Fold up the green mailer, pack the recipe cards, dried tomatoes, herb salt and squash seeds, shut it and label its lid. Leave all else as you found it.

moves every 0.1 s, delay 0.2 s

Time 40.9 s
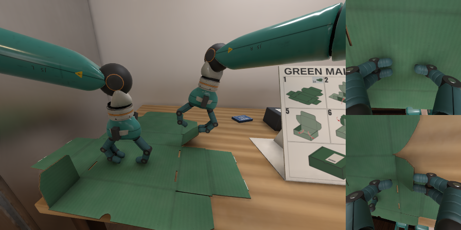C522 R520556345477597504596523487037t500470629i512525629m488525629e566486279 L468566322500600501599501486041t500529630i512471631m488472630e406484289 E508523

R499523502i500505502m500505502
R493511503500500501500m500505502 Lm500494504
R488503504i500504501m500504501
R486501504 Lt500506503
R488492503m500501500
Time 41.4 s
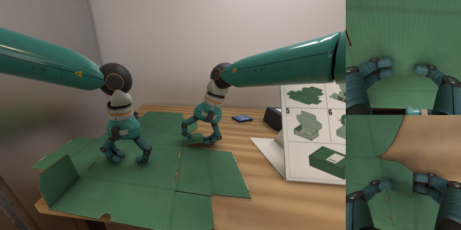C522 R523566345475597504596525487040t500470629i512527630m488527630e568492277 L468566321500600501599501486041t500529630i512471631m488472630e406484289 E508523

R492482502500500501500 Li500497503
R489476503500500505500 Li500496503m500493504
R483474504500500508500
R475477505501500510500
R469484506501500511500
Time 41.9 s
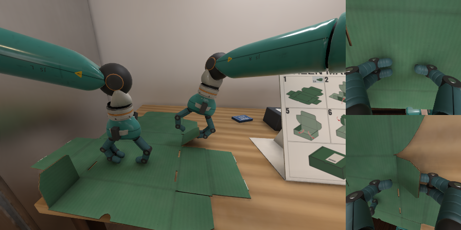C522 R516557346471595504595530487042t500470629i512529631m488529631e566489278 L468566321500600501599501486041t500529629i512471630m488471630e406484289 E508523

R466495506501500513500
R467504506502500515500 Lt500507503m500493505
R472513505502500517500
R478519505502500518500
R485522505502501517500
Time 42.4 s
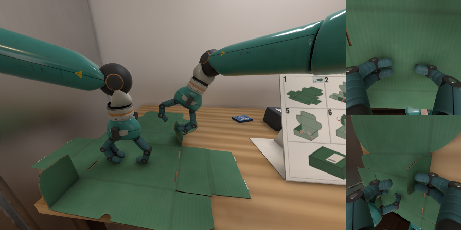C522 R498552348449585507585552488042t500470629i512529630m488529631e561490278 L468566321500600501599501486042t500530629i512471630m488471630e406484289 E508523

R491520504502501514500 Lm500492505
R496513502502500508500 Li500496504
R500504502501500501500
R506492501499500493500
R511479499497500486500
